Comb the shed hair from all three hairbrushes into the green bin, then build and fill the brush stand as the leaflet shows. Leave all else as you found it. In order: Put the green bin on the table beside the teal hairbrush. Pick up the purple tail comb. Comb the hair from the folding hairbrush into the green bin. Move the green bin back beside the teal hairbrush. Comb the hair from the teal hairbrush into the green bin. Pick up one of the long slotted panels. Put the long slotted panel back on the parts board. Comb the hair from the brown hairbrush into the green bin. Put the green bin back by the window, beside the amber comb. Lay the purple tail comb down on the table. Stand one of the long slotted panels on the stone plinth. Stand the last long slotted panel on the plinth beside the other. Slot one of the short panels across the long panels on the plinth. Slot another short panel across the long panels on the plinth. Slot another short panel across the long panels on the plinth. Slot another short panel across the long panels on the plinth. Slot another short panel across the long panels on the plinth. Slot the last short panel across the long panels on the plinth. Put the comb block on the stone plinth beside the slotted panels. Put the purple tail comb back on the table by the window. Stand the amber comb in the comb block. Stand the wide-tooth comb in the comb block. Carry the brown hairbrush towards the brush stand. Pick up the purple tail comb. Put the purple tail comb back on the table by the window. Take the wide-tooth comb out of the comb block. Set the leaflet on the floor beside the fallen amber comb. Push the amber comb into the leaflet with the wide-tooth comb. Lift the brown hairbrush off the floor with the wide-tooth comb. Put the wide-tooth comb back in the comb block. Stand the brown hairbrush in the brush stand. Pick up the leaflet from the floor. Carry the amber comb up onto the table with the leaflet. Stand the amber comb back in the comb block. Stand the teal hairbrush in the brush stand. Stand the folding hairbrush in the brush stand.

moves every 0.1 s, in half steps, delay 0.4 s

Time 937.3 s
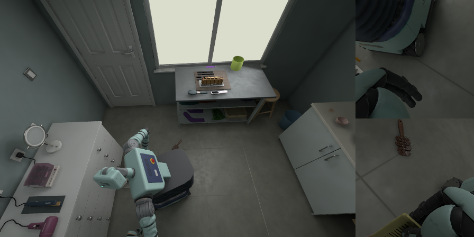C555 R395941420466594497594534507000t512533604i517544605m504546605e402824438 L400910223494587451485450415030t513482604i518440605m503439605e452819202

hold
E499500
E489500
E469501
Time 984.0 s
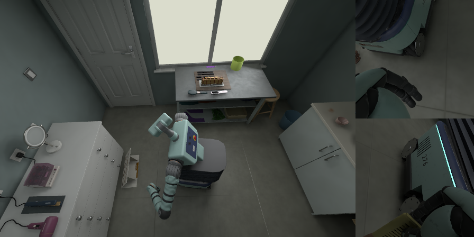C555 R482950465490599494573503432000t513533604i518544605m504546605e504844489 L428910308470587460444450434030t513482604i518440605m503439605e463819264

hold
hold
R503498500
R506500497
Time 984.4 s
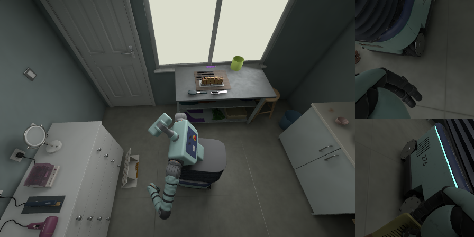C555 R481952466493599492573499432000t513533604i518544605m504546605e501845487 L429910308470587460444450434030t513482604i518440605m503439605e463819264

R507500495
R507500495
R505502494
R505502494
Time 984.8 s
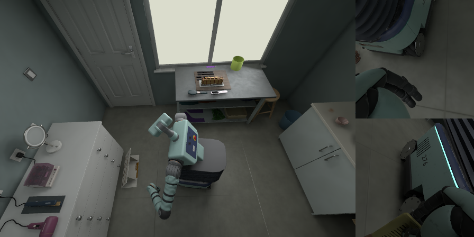C555 R481952466493599492573499432000t513533604i518544605m504546605e501845487 L429910308470587460444450434030t513482604i518440605m503439605e463819264

R507500495
R506498497
R503498497
hold
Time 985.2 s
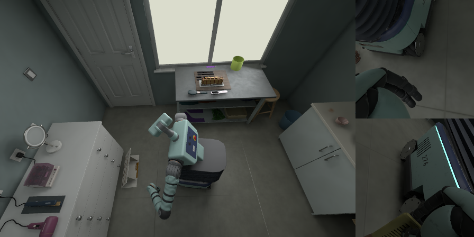C555 R482953465493599492573499432000t513533604i518544605m504546605e501846486 L429910308470587460444450434030t513482604i518440605m503439605e463819264

hold
hold
R501498501
R499500501
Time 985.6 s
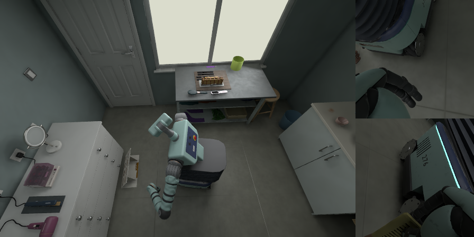C555 R483953464493599492573499432000t513533604i518544605m504546605e502846485 L429910308470587460444450434030t513482604i518440605m503439605e463819264

R500500500
R500500500
R500502500
R500502500
R500502500
R500502500
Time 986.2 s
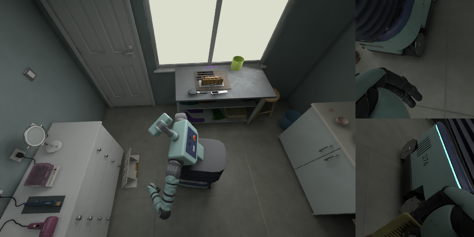C555 R483953465493599492573499432000t513533604i518544605m504546605e501846485 L428910308470587460444450434030t513482604i518440605m503439605e463819264

R500502500
R500502500
R500502500
R500502500
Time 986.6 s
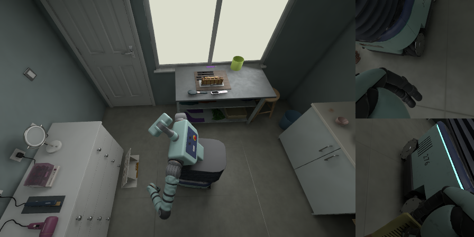C555 R483954465493599492573499432000t513533604i518544605m504546605e500847484 L428910308470587460444450434030t513482604i518440605m503439605e463819264

R500502500t502509498m500497498
R500502500
R501502501
R501502499
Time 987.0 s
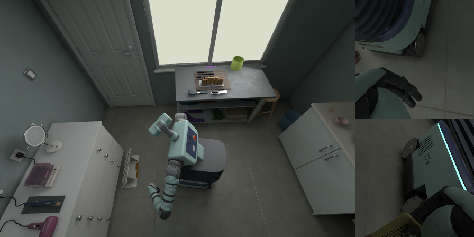C555 R483956465493599492573499432000t513533604i518544605m504546605e500848483 L429910308470587460444450434030t513482604i518440605m503439605e463819264

hold
R500498500
hold
hold
